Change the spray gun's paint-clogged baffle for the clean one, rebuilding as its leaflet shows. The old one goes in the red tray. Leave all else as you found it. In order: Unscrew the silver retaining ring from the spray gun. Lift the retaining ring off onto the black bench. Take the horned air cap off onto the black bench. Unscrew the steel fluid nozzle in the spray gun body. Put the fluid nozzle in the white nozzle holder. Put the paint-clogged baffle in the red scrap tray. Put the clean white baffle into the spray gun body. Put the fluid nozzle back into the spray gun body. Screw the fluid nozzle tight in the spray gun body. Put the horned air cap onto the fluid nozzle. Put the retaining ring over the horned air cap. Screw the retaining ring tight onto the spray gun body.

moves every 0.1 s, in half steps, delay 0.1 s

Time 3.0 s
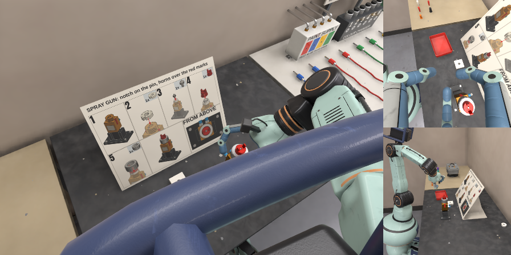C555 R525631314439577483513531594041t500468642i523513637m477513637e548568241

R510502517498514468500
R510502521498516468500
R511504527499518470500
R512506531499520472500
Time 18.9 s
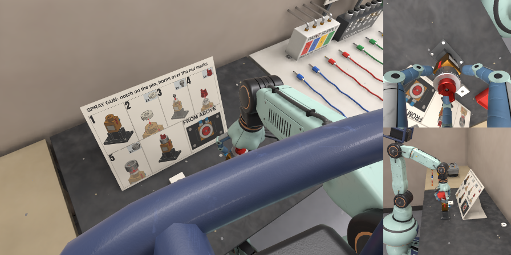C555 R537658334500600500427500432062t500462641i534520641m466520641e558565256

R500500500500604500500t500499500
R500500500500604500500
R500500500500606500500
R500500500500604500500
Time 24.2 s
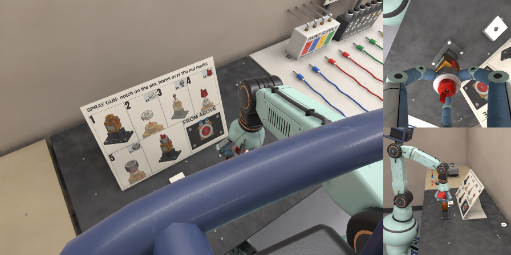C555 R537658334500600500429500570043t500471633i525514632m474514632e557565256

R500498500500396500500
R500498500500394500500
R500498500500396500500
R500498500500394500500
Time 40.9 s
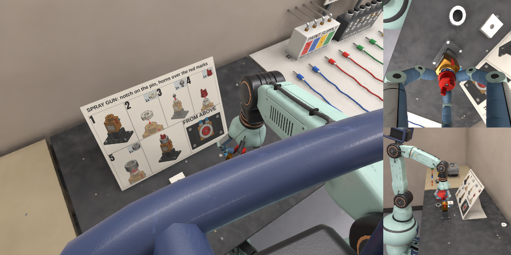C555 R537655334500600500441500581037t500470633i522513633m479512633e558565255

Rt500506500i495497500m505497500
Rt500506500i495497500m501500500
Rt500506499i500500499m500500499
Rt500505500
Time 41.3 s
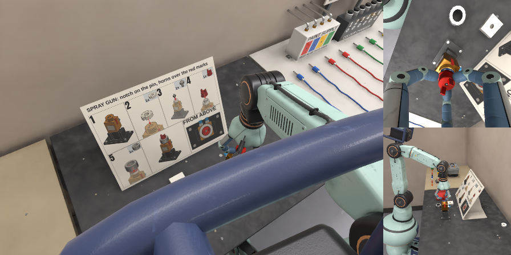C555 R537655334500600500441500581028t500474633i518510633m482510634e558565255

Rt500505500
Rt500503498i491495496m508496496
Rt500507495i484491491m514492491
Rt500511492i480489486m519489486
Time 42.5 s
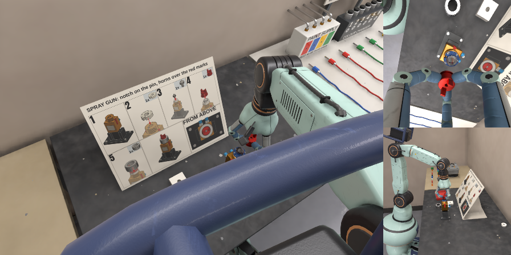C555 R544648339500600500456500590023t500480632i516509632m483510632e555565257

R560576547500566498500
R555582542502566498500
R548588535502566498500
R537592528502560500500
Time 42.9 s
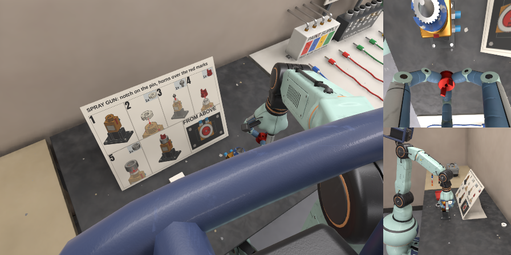C555 R557662350500600499503501600023t500480632i516509632m483510632e553567273

R526590519502550500500
R515570510502534498500
R504534504502516498500
R500508500
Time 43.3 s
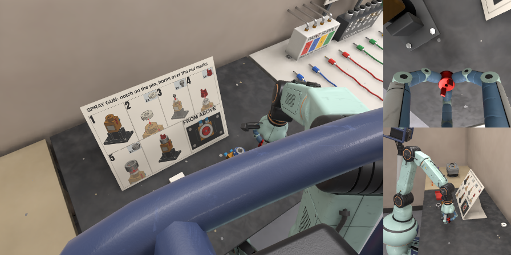C555 R565683356500600500545500589023t500480632i516509632m483510632e554570286

hold
hold
R498514500
R498528500
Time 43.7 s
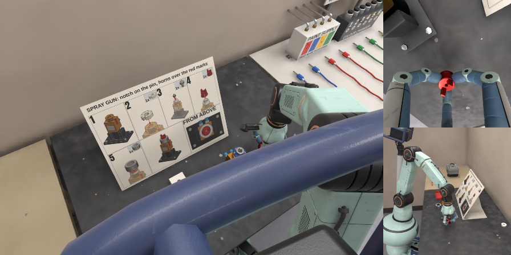C555 R565684356500600500547500588023t500480632i516509632m483510632e554570287

R500532500
R500530500t500511492i482492487m518491487
R500522500
R500516500
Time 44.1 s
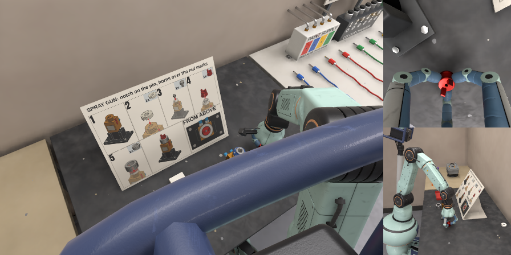C555 R565690356500600500547500588023t500480632i516509632m483510632e555572291

hold
R500502500
hold
hold
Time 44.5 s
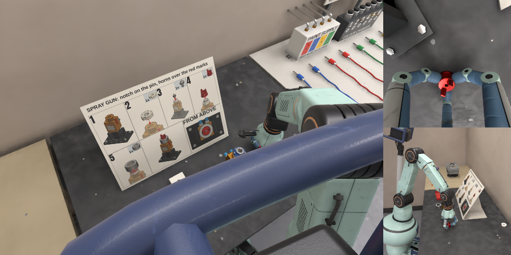C555 R565692356500600500547499588023t500480632i516509632m483510632e555572292

Rt500506497i490496495m510495495
R500502500500502500500t500500501i499500500m501500500
Rt500498500i502501500m498501500
Rt500496500i503502500m497502500
R500502500498502500500t500490500i509505500m492505500
R500496500i509506500m492505500
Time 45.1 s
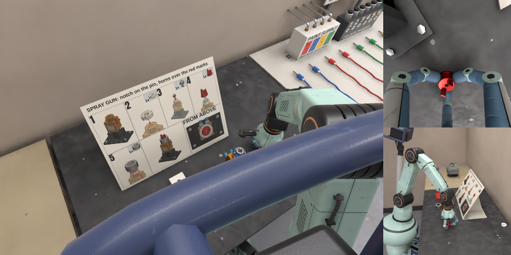C555 R565692356500600500547499588027t500478632i518510632m481511632e555572292

R500468500t500496500i506504500m495503500
R500438500500502500500
R498420498500512500500
R494410497500522500500
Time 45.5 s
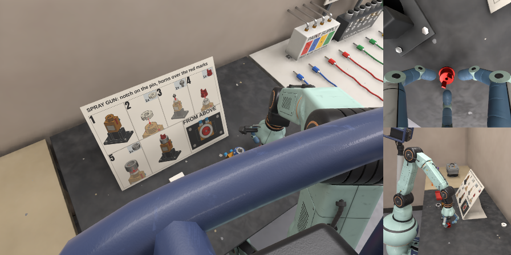C555 R565686356500600500549500587045t500470632i526515632m474515633e554571288

R489410491500528500500
R482412486500532500500i499500500
R474416481500536500500
R465420474498538500500
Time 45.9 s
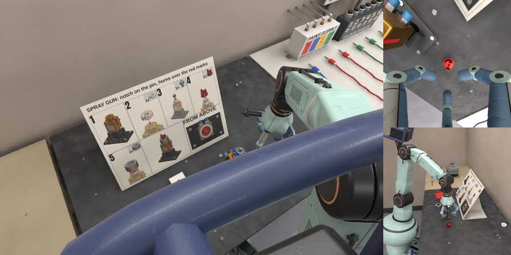C555 R563666354500600501565499576044t500470632i526515632m474515633e553567275

R454430465498536500500
R445440458498536500500
R438456453498536500500
R434472449500534502500
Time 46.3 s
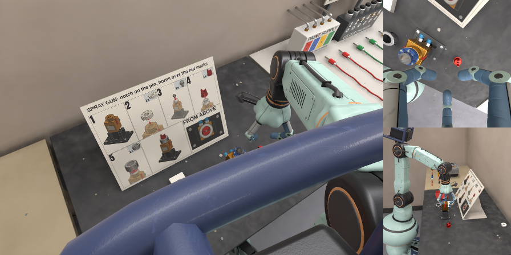C555 R553650346501600500584499554044t500470632i526515632m474515633e553566262

R433500447500530502500
R442526454498526500500
R465546474498516500500
R487552491
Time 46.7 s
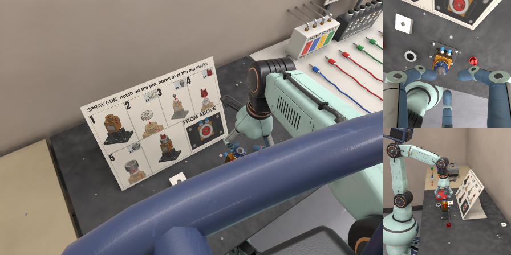C555 R539649335501600501594499533044t500470632i526515632m474515633e558565254

R498534498
R500512500
R502502500500500502500
hold
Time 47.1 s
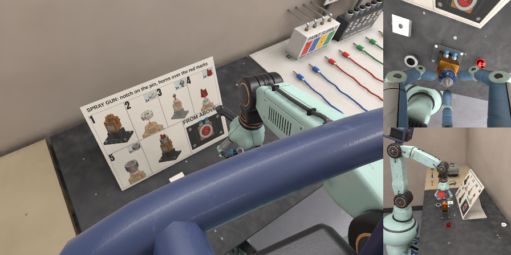C555 R537656334501600500595499531044t500470632i526515632m474515633e558565255

hold
Rt500506500i496497500m504497500
hold
Ri496497500m504498500
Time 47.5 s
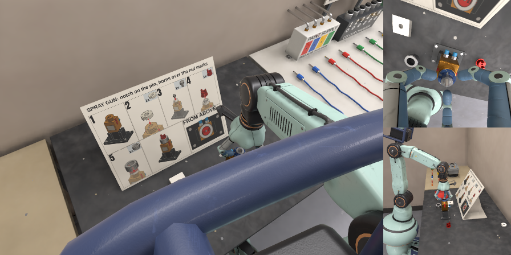C555 R538656334500600500595500531042t500472632i525515632m475514633e558565255

R498500500t500503500i496498500m504498500
Ri496498500m504498500
Rt500502500i496498500m504498500
Rt500503500i496498500m504498500
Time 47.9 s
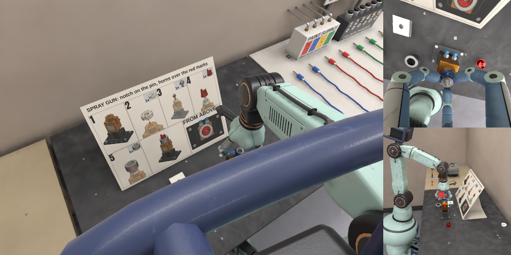C555 R537656334500600500595500531030t500477632i520511632m480511633e558565255

Rt500503500i496498500m504498500
Rt500504500i496498500m504497500
Rt500504500i496497500m504497500
Rt500504501i500500499m500500499
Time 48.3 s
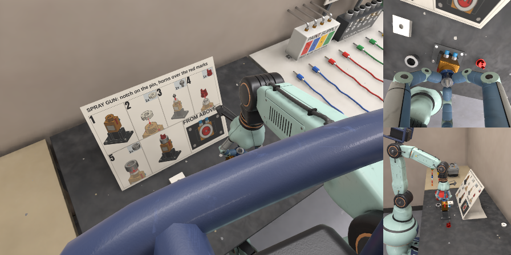C555 R537656334500600500595500531022t500480632i516509633m484509633e558565255

R500500500t500499500i499499499m502499499
Rt500507495i488493491m513493491
Rt500515488i478487481m522487481
R500500500500496500500t500520484i473485473m527484473
R500498500500480500500i473485474
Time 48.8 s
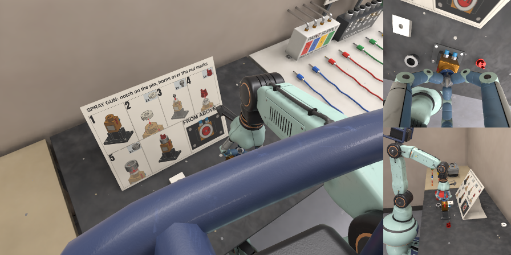C555 R537656334500600500595500531017t500483632i514508632m486508632e558565255

R500498500500464500500
R500498500500452500500
R500500500500446500500
R500500500500438500500
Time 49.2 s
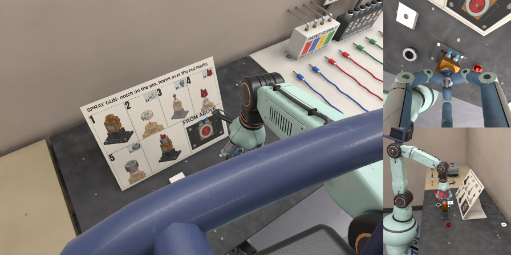C555 R537656334500600500585500553017t500483632i514508632m486508632e558565255

R500500500500428500500
R500500500500412500500
R500500500500400500500
R500500500500394500500
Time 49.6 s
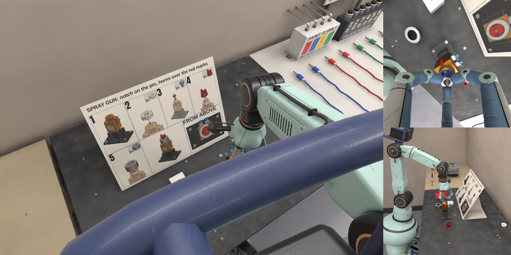C555 R537656334500600500543500590017t500484632i514508632m486508632e558565255

R500498500500390500500
R500498500500390500500
R500500500500392500500
R500500500500390500500
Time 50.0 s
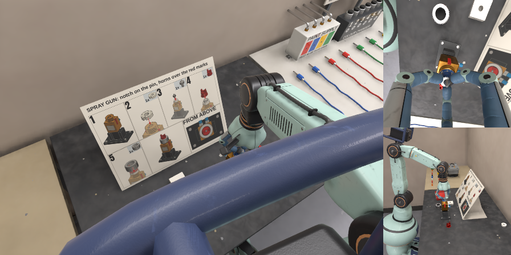C555 R537656334500600500464500593017t500484632i514508632m486508632e558565255

R500498500500392500500
R500498500500392500500
R500498500500390500500
R500498500500390500500
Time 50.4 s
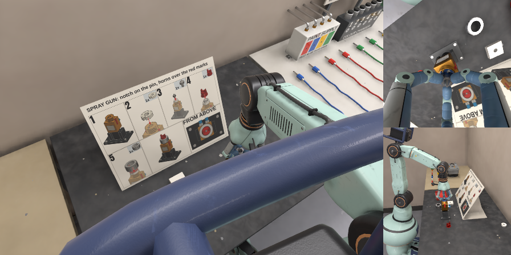C555 R537656334500600500406500535017t500484632i514508632m486508632e558565255

R500498500500390500500
R500498500500392500500
R500498500500392500500
R500498500500390500500
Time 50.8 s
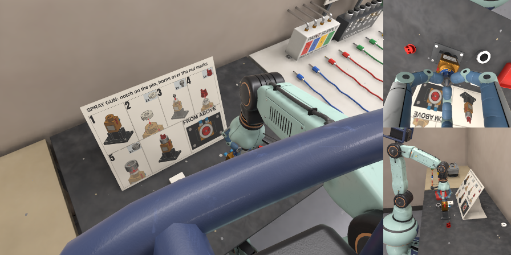C555 R537656334500600500411500455017t500484632i514508632m486508632e558565255

R500498502500390500500
R500498502500392500500
R500498500500398502500
R500498500500438502500
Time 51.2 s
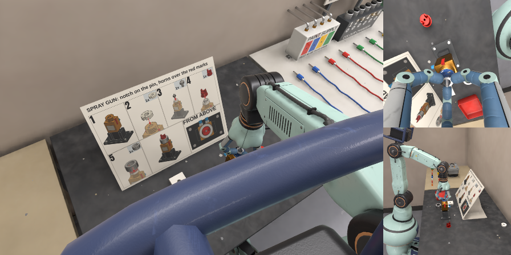C555 R537656334500600499474500403017t500484632i514508632m486508632e558565255

Ri473486473
hold
R500498502500500500500
hold
Rt500515489i478489482m522488481
Rt500505497i491496495m509495495
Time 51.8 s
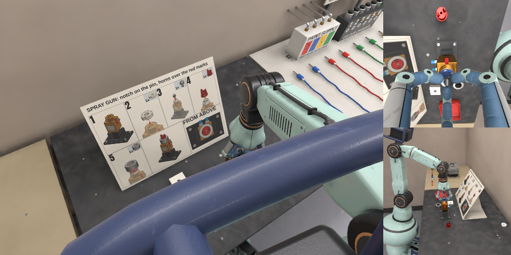C555 R537656334500600499502499400017t500484632i514508632m486508632e558565255

Rt500499500i501500500m499500500
R500500500502502500500t500497500i503501500m497501500
R500500500500510500500t500495500i504502500m496502500
R500500500500546500500t500489500i509505499m491505499
R500502500500586500500t500492501i507505500
R500500500500604500500m495503500
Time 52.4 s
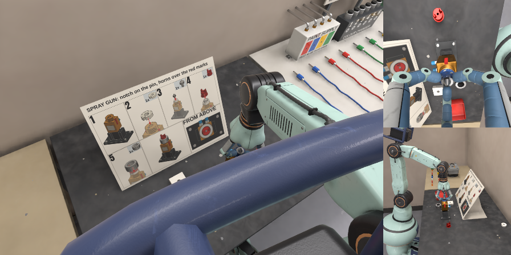C555 R537656334500600500486500401028t500477632i519510632m481511633e558565255

R500500500500606500500i501501500m499501500
R500500500500606500500
R500500500500606500500
R500500500500606500500
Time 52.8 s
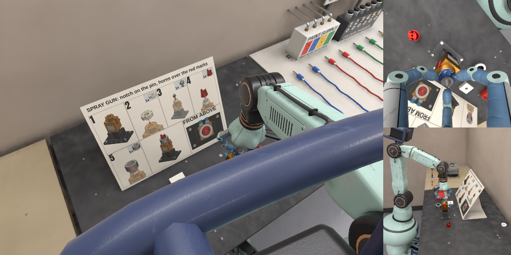C555 R537656334500600500419500441039t500472633i523514632m476514632e558565255

R500500500498606500500
R500500500498606500500
R500502500500608500500
R500502500500606500500
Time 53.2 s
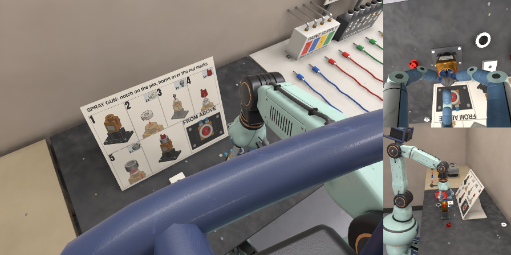C555 R537656334500600500402500519039t500472633i523514632m476514632e558565255

R500500500500606500500
R500500500500608500500
R500500500500606500500
R500500500500606500500
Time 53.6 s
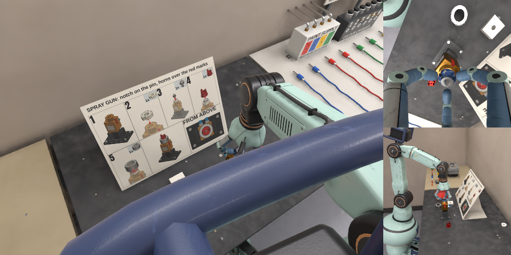C555 R537656334500600500438500579039t500472633i523513632m476514632e558565255

R500500500500608500500
R500500500500608500500
R500500500500606500500
R500500500500606500500
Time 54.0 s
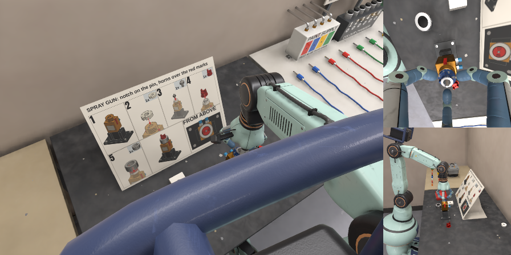C555 R537656334500600500525500597039t500472633i523513632m476514632e558565255

R500500500500608500500
R500500500500608500500
R500500500500608500500
R500500500500608500500
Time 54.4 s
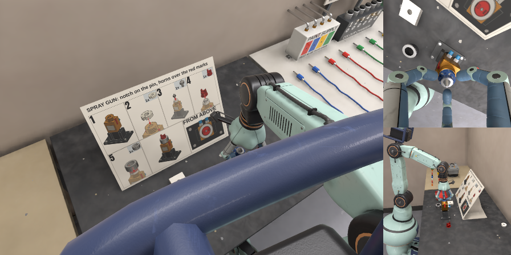C555 R537656334500600500582500557039t500472633i523513632m476514632e558565255

R500500500500606500500
R500500500500606500500
R500500500500598498500
R500500500500562498500
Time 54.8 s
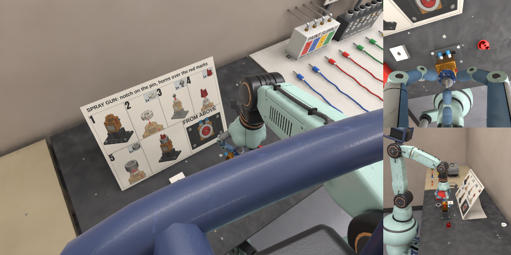C555 R537656334500600500595500469039t500472633i523513632m476514632e558565255

R500500500500522500500
hold
hold
Rt500506499i496498500m504498500
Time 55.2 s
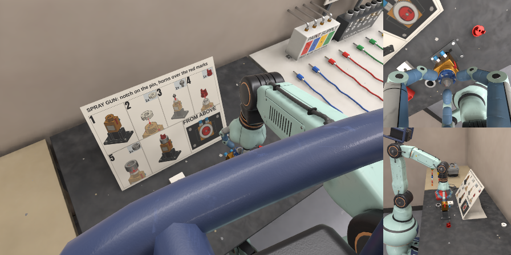C555 R537656334500600500583500444039t500472633i523513632m476514632e558565255

hold
Rt500505500i496498500m504497500
Rt500503500i496498500m504497500
Ri496498500m504497500
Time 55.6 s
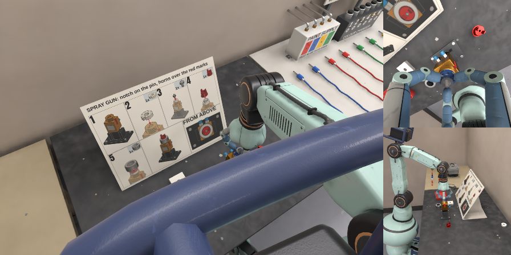C555 R537656334500600500583500444028t500478632i519511632m481511632e558565255

Rt500503500i496497500m504498500
Rt500503500i496497500m504498500
Rt500504500i496497500m502499500
Rt500504500i500501500m500501500
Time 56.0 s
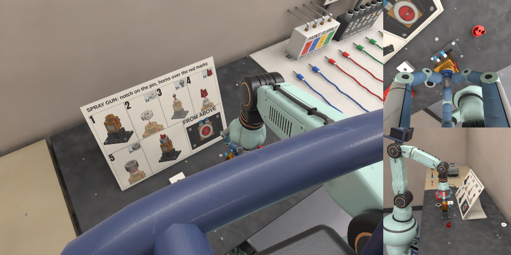C555 R537656334500600500583500444020t500482633i515508633m484509633e558565255

Rt500502498i495498497m505497497
Rt500508494i487493490m514492490
Rt500513490i480488483m520488483
R500500500500476500500t500514490i480488483m521488483
R500498500500432500500
R500498498500402500500
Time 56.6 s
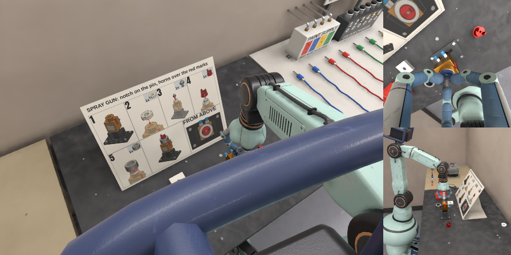C555 R538656334500600500587500450017t500483632i513508632m485508632e558565255

R500498498500394500500
R500498498500394500500
R500498498500394500500
R500498498500392500500
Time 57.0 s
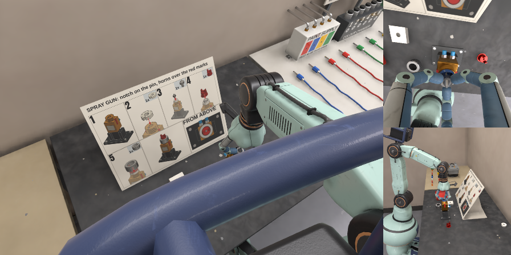C555 R537656334500600500597500525017t500483632i513508632m485508632e558565255

R500498498500394500500
R500498498500392500500
R500498500498392500500
R502498500498394500500
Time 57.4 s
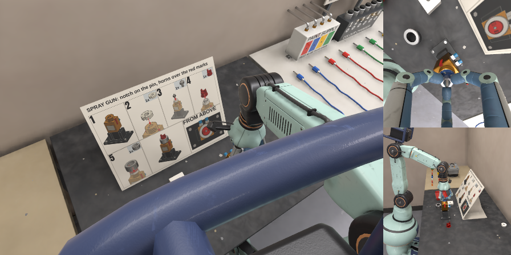C555 R537656334500600500547499588017t500484632i513508632m485508632e558565255

R502498500500394502500
R502498500500392502500
R502498500500392500500
R500498500500392500500
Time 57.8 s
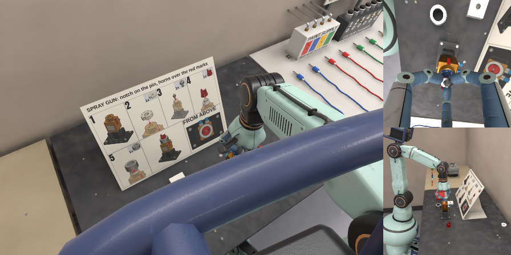C555 R537656334500600500479500598017t500483632i513508632m485508632e558565255

R500498500500392500500
R502498500500392500500m522490483
R500498500500392500500
R500498502500394500500
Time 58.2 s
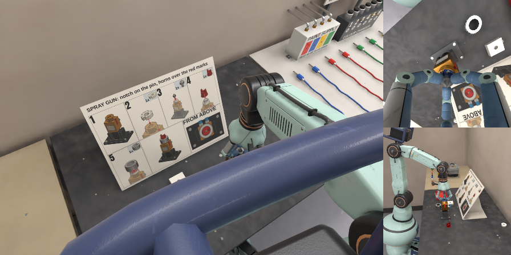C555 R537656334500600500409500541017t500484632i513508632m485508632e558565255

R500498502500392500500
R500498502500392500500
R500498502500394500500
R500498500500392500500
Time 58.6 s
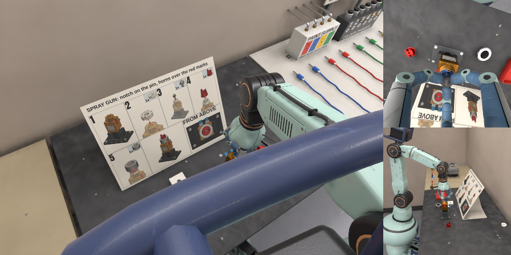C555 R537656334500600500407500462017t500484632i513508632m485508632e558565255

R500498500500392500500
R500498500500392500500
R500498500500392500500
R498498500500418500500
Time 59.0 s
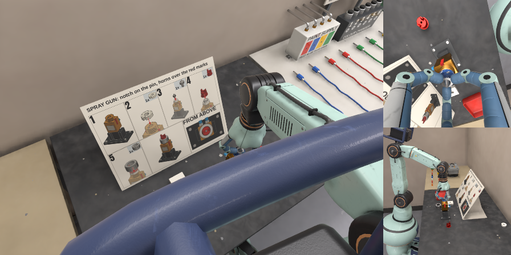C555 R538656334500600500465500406017t500484632i513508632m485508632e558565255

R498498500500462500500
hold
hold
Rt500511493i485490488m517493488
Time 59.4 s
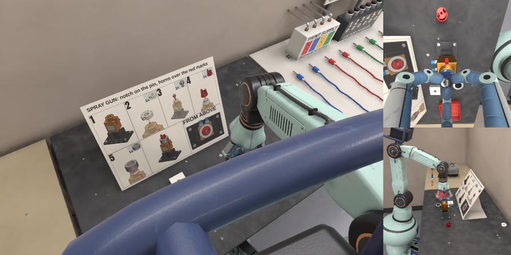C555 R538656334500600500502500400017t500484632i514508632m485508632e558565255

Rt500504498i494496497m506497497
R498498500500502500500t500499500i501500500m499500500
R500500500500510500500t500497500i503502500m497501500
R500500500500548500500t500495500i504503500m496502500
R500500500500588500500t500489501i509505499m491505499
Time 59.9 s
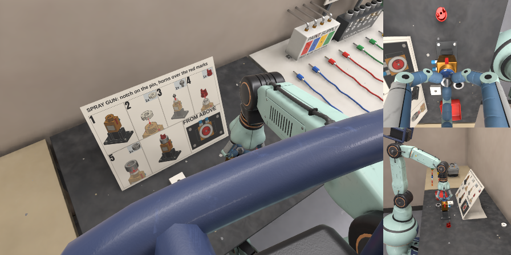C555 R537656334500600500501500400020t500482632i515509633m484508633e558565255

R500500500500602500500t500492500i507504500m493505500
R500500500500606500500t500496500m496503500
R500500500500606500500
R500502500500608500500
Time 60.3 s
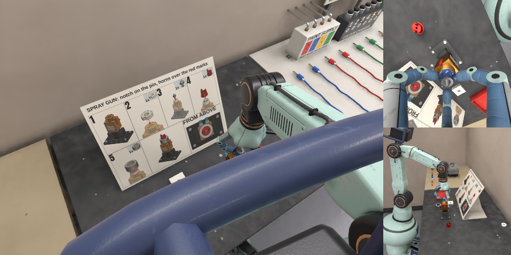C555 R537656334500600500433500426038t500472633i523514632m477513632e558565255

R500502500500608500500
R500500500498606500500
R500500500498606500500
R500500500500608498500
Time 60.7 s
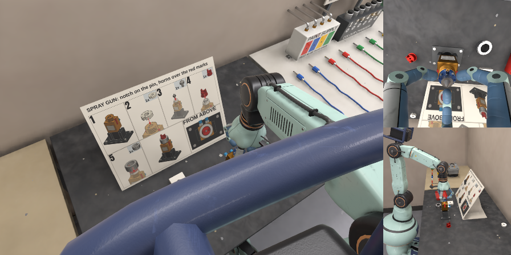C555 R537656334500600500401500488038t500473633i523514633m477513632e558565255

R500500500500604498500
R500500500500608500500
R500500500500608500500
R500500500500608500500
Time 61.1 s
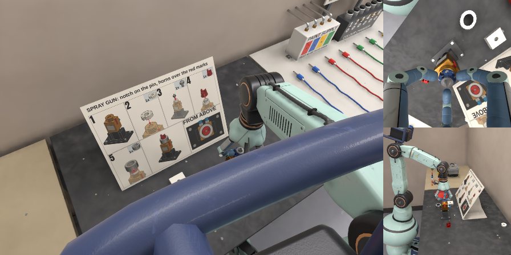C555 R537656334500600500430500572038t500473633i523514633m477513632e558565255

R500500500500608500500
R500500500500606500500
R500500500500606500500
R500500500502608500500
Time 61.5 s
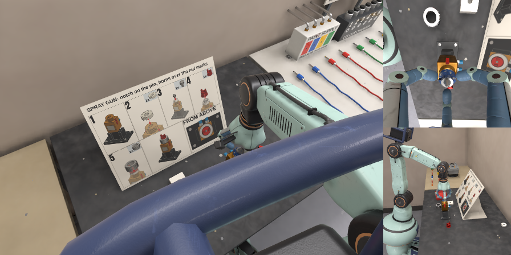C555 R537656334500600500505500600038t500473633i523514633m477513632e558565255

R500500500502606500500
R500500500500606500500
R500500500500606500500
R500500500500608500500
